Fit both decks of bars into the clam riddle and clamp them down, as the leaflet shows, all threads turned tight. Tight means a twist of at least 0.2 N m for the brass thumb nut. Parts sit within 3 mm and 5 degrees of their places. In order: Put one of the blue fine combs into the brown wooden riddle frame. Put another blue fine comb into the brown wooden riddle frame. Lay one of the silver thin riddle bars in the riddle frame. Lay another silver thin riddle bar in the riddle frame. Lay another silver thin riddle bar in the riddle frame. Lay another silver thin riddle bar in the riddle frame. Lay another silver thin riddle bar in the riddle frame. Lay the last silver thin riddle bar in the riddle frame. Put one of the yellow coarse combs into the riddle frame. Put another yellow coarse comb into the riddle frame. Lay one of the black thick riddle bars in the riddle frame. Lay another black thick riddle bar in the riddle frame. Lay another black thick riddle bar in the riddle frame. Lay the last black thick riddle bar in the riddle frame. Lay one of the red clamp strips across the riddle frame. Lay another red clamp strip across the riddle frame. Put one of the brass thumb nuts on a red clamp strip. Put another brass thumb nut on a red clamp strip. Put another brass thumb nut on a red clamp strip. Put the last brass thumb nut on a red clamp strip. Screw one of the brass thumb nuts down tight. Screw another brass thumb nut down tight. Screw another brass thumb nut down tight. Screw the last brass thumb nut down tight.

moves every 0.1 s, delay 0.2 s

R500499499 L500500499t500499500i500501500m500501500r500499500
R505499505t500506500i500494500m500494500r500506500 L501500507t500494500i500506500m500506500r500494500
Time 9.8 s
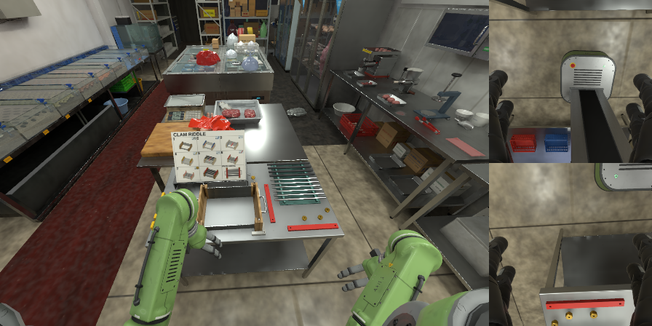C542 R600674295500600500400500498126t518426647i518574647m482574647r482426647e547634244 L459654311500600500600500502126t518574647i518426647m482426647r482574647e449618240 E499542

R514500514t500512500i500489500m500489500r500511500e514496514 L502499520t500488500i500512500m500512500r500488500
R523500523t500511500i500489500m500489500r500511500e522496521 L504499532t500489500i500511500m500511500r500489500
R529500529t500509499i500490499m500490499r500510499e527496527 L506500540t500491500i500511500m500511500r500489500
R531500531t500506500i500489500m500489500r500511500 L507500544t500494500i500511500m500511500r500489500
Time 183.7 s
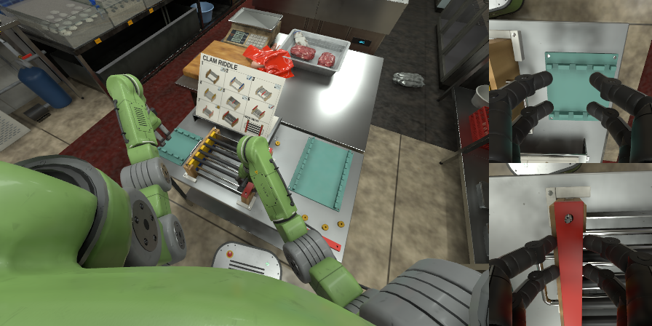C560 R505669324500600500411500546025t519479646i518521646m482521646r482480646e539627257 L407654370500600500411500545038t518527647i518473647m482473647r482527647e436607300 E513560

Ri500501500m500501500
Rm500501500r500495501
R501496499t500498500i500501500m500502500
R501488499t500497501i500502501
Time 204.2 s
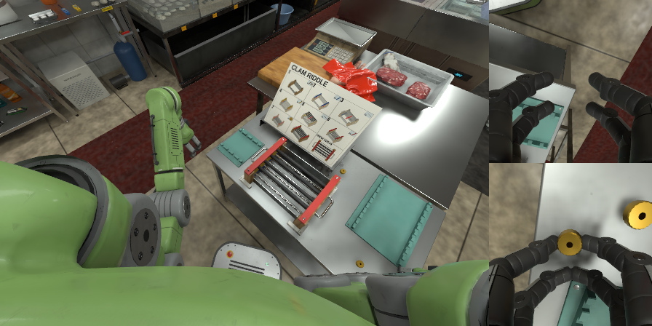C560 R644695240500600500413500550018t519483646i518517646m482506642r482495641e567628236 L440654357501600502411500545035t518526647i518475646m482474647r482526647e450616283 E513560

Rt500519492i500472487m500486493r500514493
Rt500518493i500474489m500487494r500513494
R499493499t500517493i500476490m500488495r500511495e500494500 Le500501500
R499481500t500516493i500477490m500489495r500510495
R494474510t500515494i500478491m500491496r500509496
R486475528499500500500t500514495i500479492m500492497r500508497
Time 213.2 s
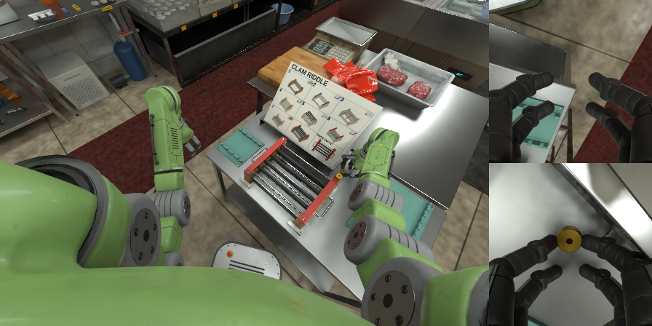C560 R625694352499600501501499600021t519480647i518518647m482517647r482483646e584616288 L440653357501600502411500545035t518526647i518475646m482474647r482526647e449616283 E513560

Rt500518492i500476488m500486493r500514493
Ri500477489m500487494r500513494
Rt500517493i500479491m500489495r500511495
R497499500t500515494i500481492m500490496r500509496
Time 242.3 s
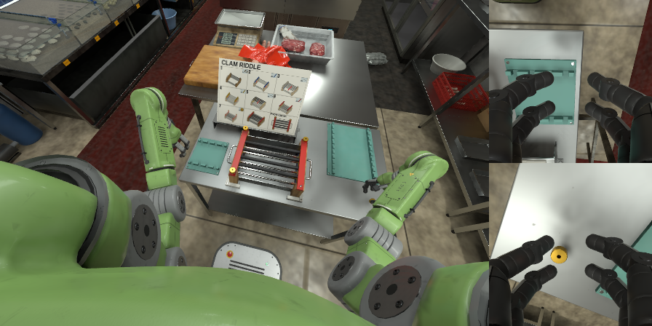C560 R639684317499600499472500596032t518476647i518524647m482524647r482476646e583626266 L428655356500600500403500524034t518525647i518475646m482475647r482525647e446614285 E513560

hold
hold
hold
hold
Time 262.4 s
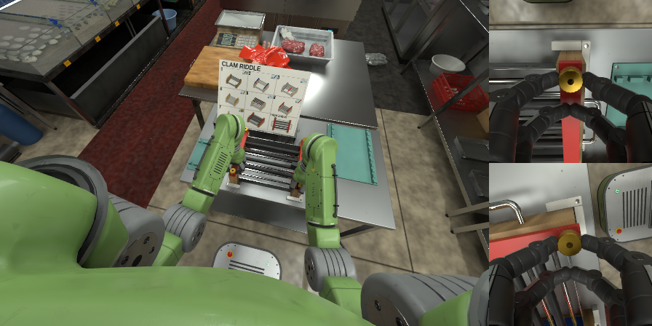C560 R553668325500600500442500419018t518483646i518517646m482505642r482494642e550628252 L488668343500600500411500546019t519517646i518482647m482494643r482506643e460617273 E513560

R508499503500557500500t500516493m500490495 L505499491500556500500i500519493e499496495
R508499501500557500500i500477489r500510495e501505505 L503499490500556500500i500518493m500506497r500494497e499500495
R508499499500557500500e501500501 L501499490500557500500t500488495e498502494
R508499497500557500500 L500500490500557500500i500517494m500505498r500495498e498500493
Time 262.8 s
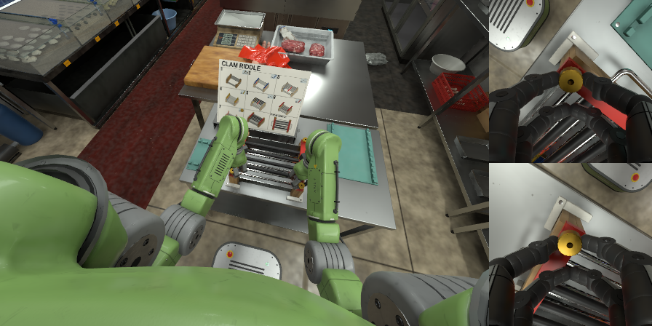C560 R555667327500600500402500480018t518483646i518517646m482505642r482494642e551628253 L490667341500600500465500594019t519518647i518482647m482494643r482506643e459615271 E513560

R508499495500557500500e502496498 L498499490500556500500e498501494
R507499494500557500500 L496499491500556500500e497503494
R506499493500557500500e501501499 L494500492500557500500e497501494
R504499491500557500500e501500499 L493499493500556500500e497501494
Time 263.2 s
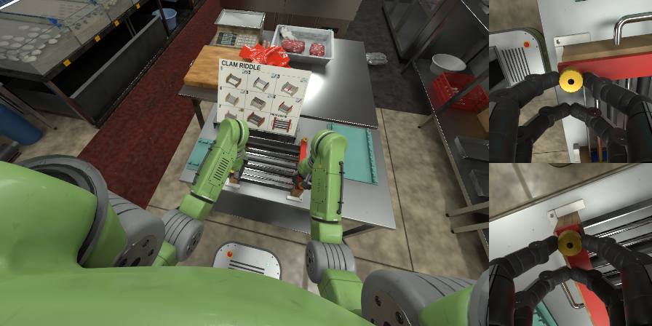C560 R559668326499600500421500561018t518483646i518517646m482505642r482494642e551629253 L490667337500600500547500588020t519518647i518482647m482494643r482506643e458617268 E513560

R502499491500557500500e500498497 L492499495500556500500i500518493m500506497r500494497e497501495
R500499490500557500500e500498497 L491499497500557500500e497501496
R499499490500556500500 L491499498500556500500e498500498
R497499490500557500500e498496489 L491499500500556500500e499502499
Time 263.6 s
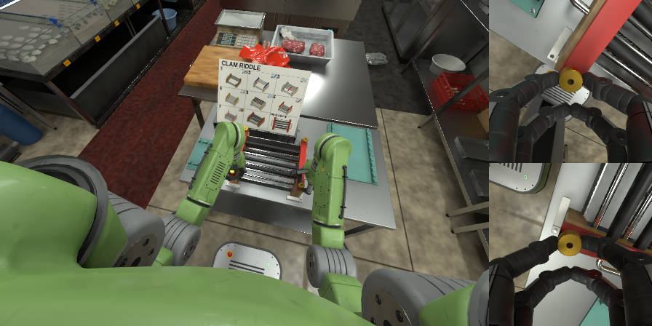C560 R561667322500600500505500600018t518483646i518517646m482505642r482494642e551629250 L487667335500600500599500512020t519518646i518482647m482494643r482506643e456617265 E513560

R496498492500552500500e498495492 L492499502500552500500
R495499494500542500500e499502496 L494499502500542500500
R496499496501529500500e499505499 L496499501500528500500
R498499497500513500500 L498499500500513500500t500487495i500519492m500507496r500493496
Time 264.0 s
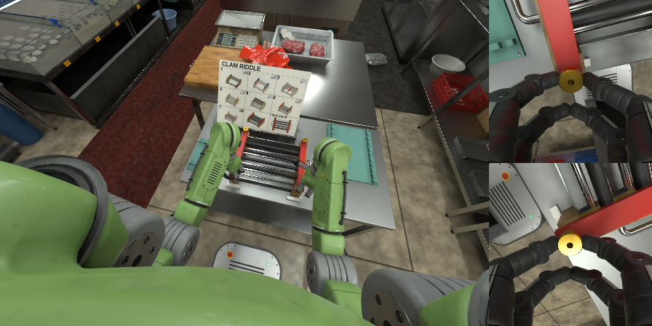C560 R559668319500600500572500569018t518483646i518517646m482505642r482494642e551630247 L484668335500600500581500441020t519518646i518482647m482494643r482506643e456617264 E513560

hold
hold
R500498499t500512495i499481492m500492496r500508496 Lt500489497i500515495m500506498r500494498
R500498499501497500500t500504499i500493498m500497499r500503499 L500499499501497500500t500496499i500505499m500502500r500498500
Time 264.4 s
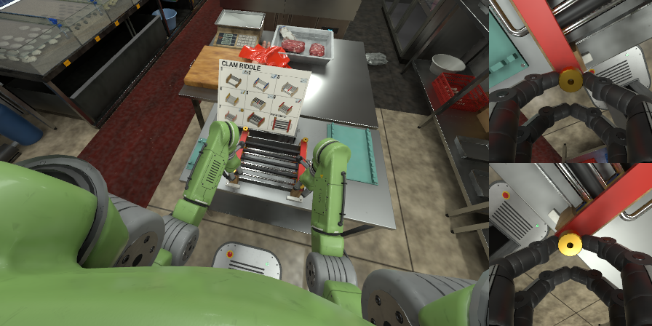C560 R559668319500600500580500560018t518483646i518517646m482505642r482494642e551630246 L483667336500600499574500432019t519518646i518482647m482494643r482506643e456616264 E513560

R501499500501487500500t500499500i500501500m500501500r500499500 L501499498501487500500t500501500i500499500m500499500r500501500
R502499502500475500500t500499500i500501500m500501500r500499500 L503499497500475500500i500499500
R503499504500461500500t500498500i500501500m500502500r500498500 L505500497500461500500t500502499i500498499m500498499r500502499
R504499507500449500500t500498500i500501500m500502500r500498500 L507500497500449500500t500502500i500498500m500498500r500502500
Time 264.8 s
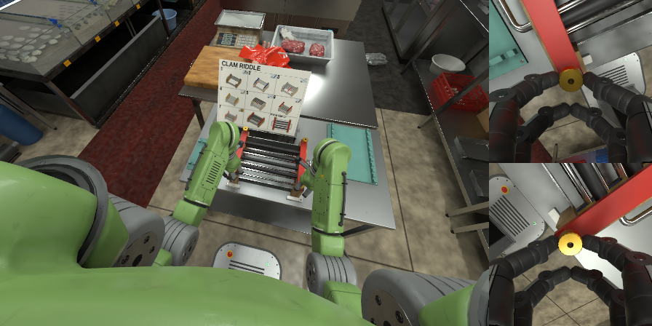C560 R559668319500600500571500570022t518481646i518519647m482507643r482493643e551630247 L483667335500600500582500443022t519519647i518481647m482493643r482507643e456616264 E513560

R502500508500445500500t500496500i500503500m500507501r500493501 L508500498500445500500t500505500i500495500m500492501r500508501
R501500508500443500500t500495499i500503499m500511502r500490502 L509499500500444500500t500505500i500497500m500489503r500511503
R499499507500443500500t500497500m500511503r500490503e500488504 L508499501500444500500t500502500m500489503r500511503
R497499507500444500500t500500501i500501500m500509503r500492503e500488504 L507499503500443500500t500499500m500492502r500508502
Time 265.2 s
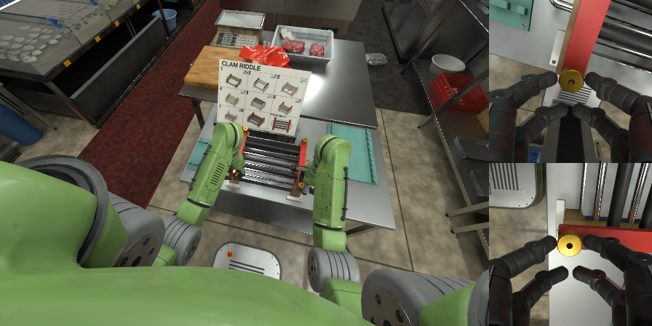C560 R561668323500600500493500600029t518477646i518522647m482513644r482486644e551626250 L487667335500600500597501524031t519524647i518477647m482486644r482514644e457621266 E513560

R495499506501444500500t500502501r500495502e499490504 L506500505500443500500
R494499505501443500500t500501500m500503501r500497501e499491503 L506500506500444500500r500503501
R493499504500444500500e499489502 L504499507500444500500m500498501
R492500503500444500500 L502499507500443500500
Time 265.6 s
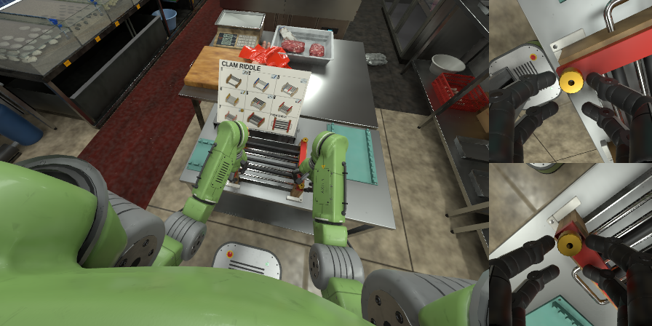C560 R559667326500600500421500561030t518477647i518523647m482522646r482478646e551621251 L490667337500600499546501589030t519523647i518477647m482478646r482522646e459625270 E513560

R491499501500444500500m500501500r500499500e499496501 L499499508501444500500e503503507
R491499499500443500500e498491497 L498499508501444500500
R491499497501443500500e498490495 L496500506500444500500
R492499495500444500500e498496495 L495499506500444500500
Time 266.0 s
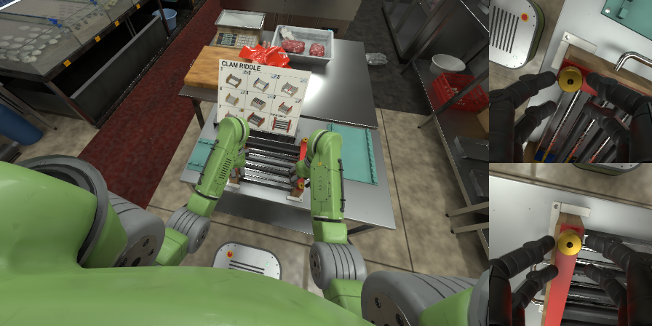C560 R556668327500600499400500491031t518477647i518523647m482523647r482478647e551619251 L490668340500600500474500597030t519523647i518477647m482477647r482523647e460628273 E513560

R493500493500444500500e499503495 L493499505500444500500e500498503
R494499492500444500500e499501494 L492499504500444500500
R496499491500443500500 L492500501500443500500
R498500490500444500500 L492500499500444500500
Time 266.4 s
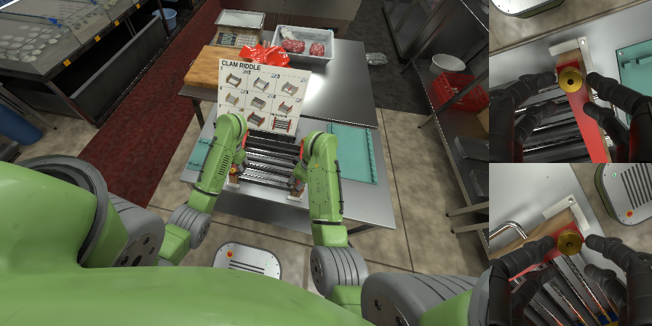C560 R552667325500600500450500413031t518477647i518523647m482523647r482477647e550616248 L488667343500600500406500535030t519523647i518477647m482477647r482523647e461629275 E513560

R499499491500444500500 L491499498501444500500
R501500491500444500500 L491500497500444500500
R503500491500444500500 L492500495500444500500
R504499492500444500500 L494499493500444500500
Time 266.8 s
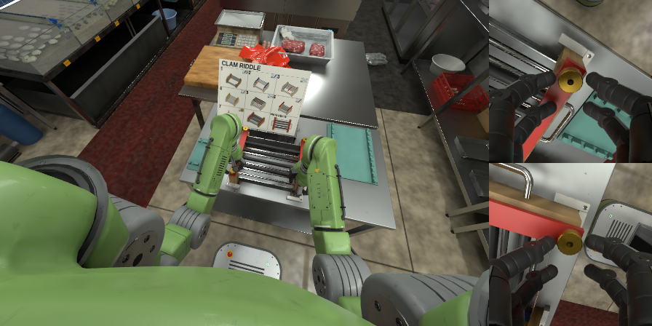C560 R552667321500600500522500402031t518477647i518523647m482523647r482477647e550613245 L484667343500600500408500462030t519523647i518477647m482477647r482523647e460632276 E513560

R506499493500443500500 L495499492500444500500
R507499494500445500500e501524500 L497499492500445500500e496485489
R507500496500453500500e501526501 L498500492500453500500
R506500498500464500500e501511501 L500500494500464500500
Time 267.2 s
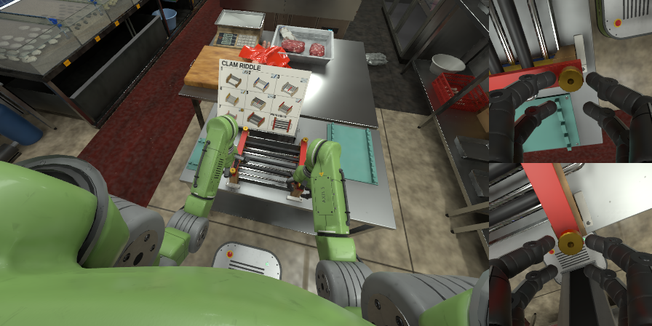C560 R554667318500600500592500461031t518477647i518523647m482523647r482477647e550615242 L482667340500600500477500403030t519523647i518477647m482477647r482523647e458631272 E513560

R503500499499480500500e500504501 L500500496500480500500e499496496
R500499500500493500500 Le499492497
hold
L499500499500500500500
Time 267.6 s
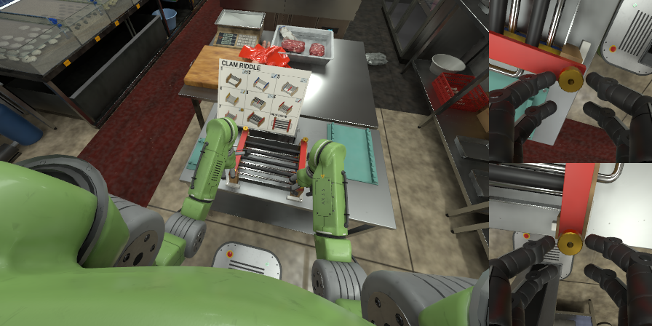C560 R556667318500600500600500494031t518477647i518523647m482523647r482477647e550618242 L482667339500600500511500401030t519523647i518477647m482477647r482523647e458630270 E513560

Rt500503500i500497500m500497500r500503500 Lt500497500i500503500m500504500r500497500
Rt500505500i500495500m500495500r500505500 Lt500495500i500506500m500506500r500495500
Rt500505500i500495500r500505500 Lt500495500m500506500r500494500
R500499499t500505500i500495500m500495500r500505500 Lt500495500i500506500m500506500r500494500
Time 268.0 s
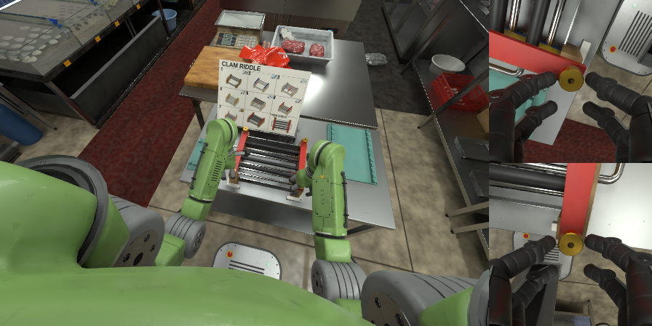C560 R556668318500600500600500494027t518479647i518522647m482522647r482478647e550619242 L482668339500600500511500401027t519521647i518478647m482479647r482521647e458629270 E513560

Rt500502500i500499500m500498500r500502500 Lt500495498i500508497m500508497r500493497
Rt500510496i500485494m500487495r500513495 Lt500485493i500522490m500520490r500480490
Rt500519491i500472486m500475487r500525487 L500500499t500477489i500532483m500528484r500472484
Rt500522489i500467483m500472485r500528485 Lt500479490i500529485m500520489r500480489
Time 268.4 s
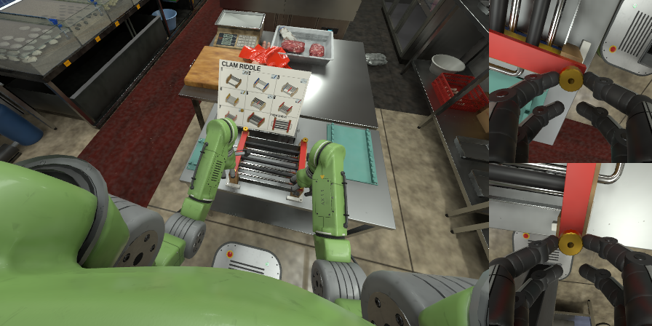C560 R556668318500600500600500494020t518483647i518519647m482514645r482486646e550618242 L482668339500600500511500401019t519518646i518483647m482492643r482509643e458629270 E513560

R500499499500502500500t500520490i500470485m500483491r500517491 L500499499500502500500t500479490i500530485r500483491
R498499499500514500500t500521491m500484492 L500499501500514500500t500479491m500517492r500484492
R495499500500528500500t500520491i500471486r500515492 L500499503500528500500
R494499501500542500500i500472487m500485493r500515493 L501499505500542499500
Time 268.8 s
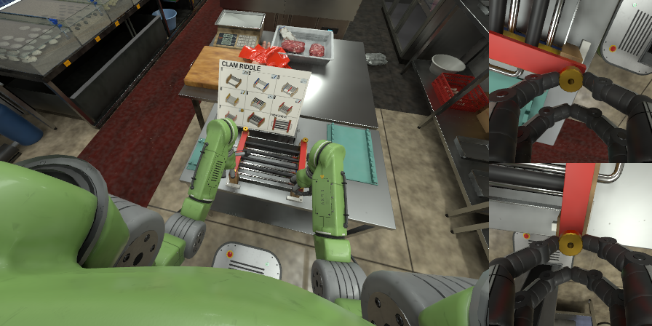C560 R556668318500600500600500490018t518484646i518517646m482505641r482495641e550619242 L482668339499600500507500400018t519517646i518483646m482495641r482505641e458629270 E513560

R493499503500552500500t500518492m500486493r500514493 L503499506500551499500t499480491i500529486m500516491r500484492
R493499504500556500500i500473488m500487493r500514493 L505499506501555500500t499481492i500528487m500514492r500485493
R494499505500557500500t501517493i500474489m500488494r500513494 L506499505501556500500t500482492i500526488m500513493r500486493
R496499506500557500500i500475489r500512494 L507498504500556500500t500482493r500487494
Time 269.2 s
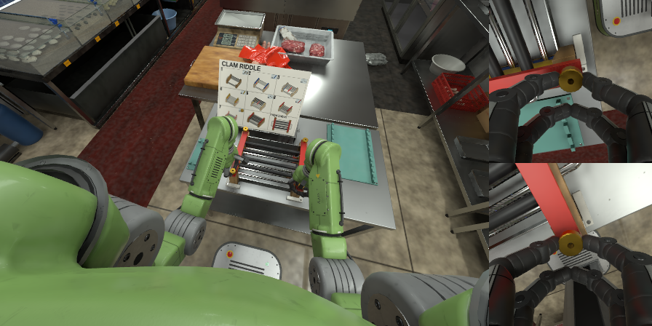C560 R553668319500600500572500431018t518484646i518518646m482505642r482495642e550622244 L482668341500600500445500417018t518517646i518483646m482495642r482506642e458627271 E513560

R498499507500557500500t500517493m500489495 L508499502500556500500t500483493i500525489m500512494
R500499507500556500500t500516493i500477490m500490495r500511495 L508499500500556499500m500511494r500488494
R501499507500556500500r500510495 L508499498500556499500i500523490
R503499507500556499500t500515494i500478491m500491496r500509496 L508499497500556500500t500484494m500510495r500489495
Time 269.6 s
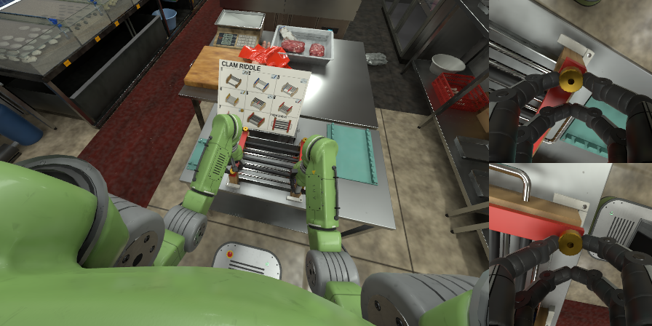C560 R552668322500600500495500400018t518483646i518517646m482506642r482495642e550626248 L486668343500600500401500486018t518517646i518483646m482495642r482506642e459623273 E513560

R504499506500557499500 L508499495501556500500t500485494i500523490r500490495
R506499504500557500500i500479491 L506499493501556500500i500522491m500509496
R507499503501556500500m500492496r500509496 L505499492500556500500r500491496
R507499502500557500500 L504499491500556500500t500485494i500521491
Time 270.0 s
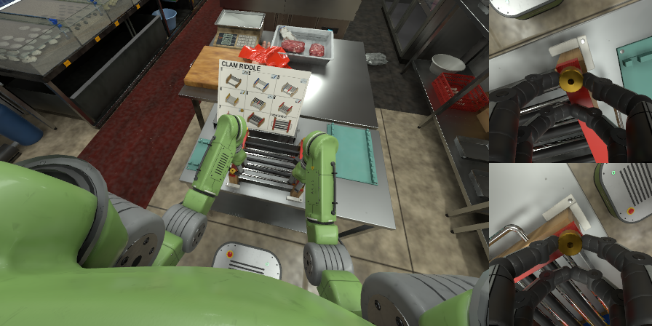C560 R554668326500600499416500446018t518483646i518517646m482506642r482494643e550630253 L489668342500600500431500572019t518517646i518483646m482495643r482506642e459619272 E513560

R508499500500556500500t500514494i500480492r500508496 L502499491500555500500t501486494
R508499498500557500500 L500499490500556500500m500508496e498499495
R507499496500556500500m500493497 L498498490500556500500e498503494
R507499494500556500500r500507497 L496499491500556500500i499520492r500492497e497502494
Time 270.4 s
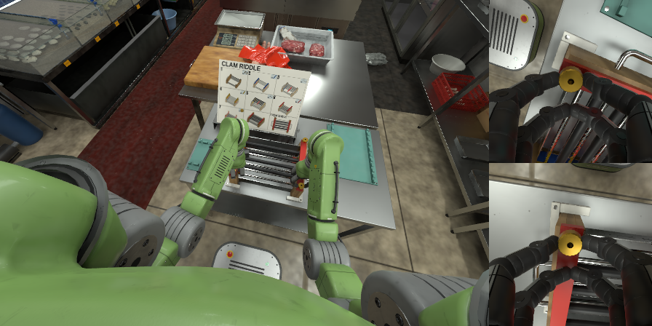C560 R557668327500600500402500518018t518483646i518517646m482506642r482494643e551633255 L491668339500600500497500600019t519517646i518483646m482495643r482506643e459616270 E513560

R506499493500557500500 L495499492500556500500e497502494
R504499492500557500500 L493499493500556500500e497502495
R503499491500557500500 L492499494500556500500e497500495
R501499491500556500500 L491499496500556500500e497500496
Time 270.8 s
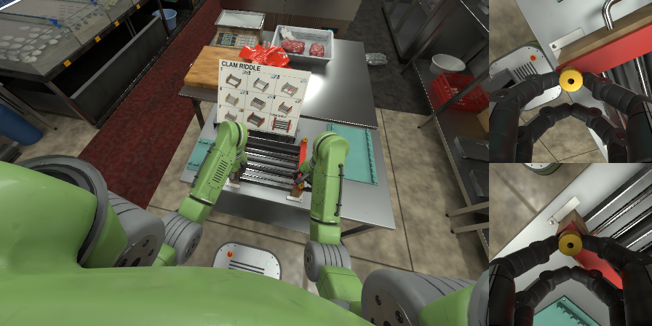C560 R560668325500600500448500586018t518483646i518517647m482506643r482494643e552633254 L489668336500600500573500568019t519517646i518483647m482495643r482506643e457617267 E513560

R499499490500557500500 L491499498500556500500e498499497
R497499491500557500500 L491499500500556500500
R496499491500555500500 L491499501500555500500e499499499
R496499493500547500500 L493499502501547500500e500503501
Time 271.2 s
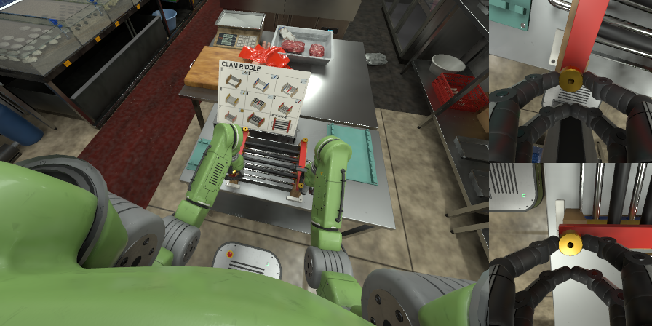C560 R560668321500600500531500595018t518483646i518518647m482506643r482494643e551634250 L486668335500600500600500492019t519517646i518483647m482495643r482506643e456618265 E513560

R496499495500537500500 L495499502501536500500e500500501
R497498497500520500500 L497498501500520500500
L499499500500507500500
R500499499500501500500 Lt499486495m500507496r500492496
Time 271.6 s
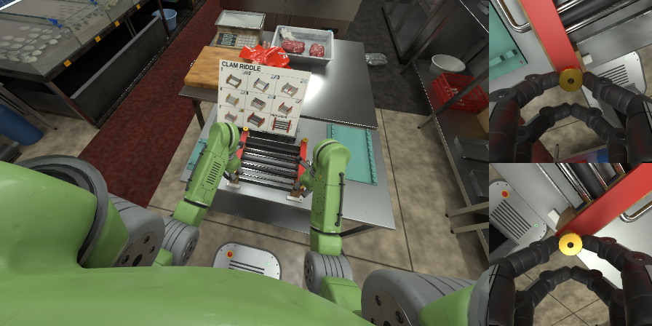C560 R559668319500600500581500559018t518483646i518518647m482506643r482494643e551634247 L483668335500600500576500435019t519517646i518483647m482495643r482506643e456617264 E513560

hold
hold
R500499499500499500500t500510497i500485495m500495498r500505498 L500499499500499500500t500490496i500515494m500506497r500494497
R500499499500497500500t500504499i500495498m500498499r500502499 L500499499500497500500t500496498i500505498m500502499r500498499
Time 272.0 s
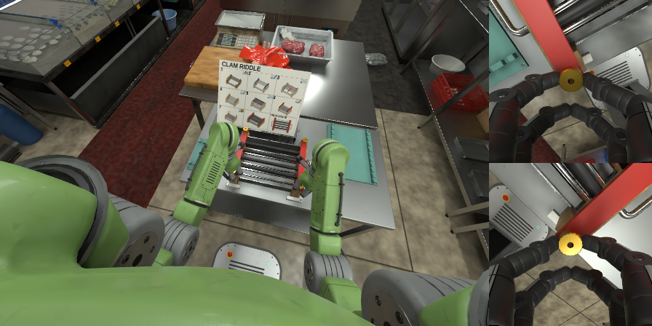C560 R559668319500600500582500557018t518483646i518518647m482506643r482494643e551634247 L483668336500600500574500433019t518517647i518483647m482494643r482506643e456617264 E513560

R501499500500487500500t500499500i500501500m500501500r500499500 L501499498500487500500t500501500i500499500m500499500r500501500
R503499501500476501500i500501500m500501500r500499500e501493500 L503499497500476500500t500501500i500499500m500499500r500501500e500503500
R504499504500462501500t500498500i500501500m500502500r500498500 L506499496500462500500t500501500i500498500m500498500r500502500
R504500506500451500500t500498500i500502500m500502500r500498500 L508499496500450500500t500502500i500498500m500498500r500502500
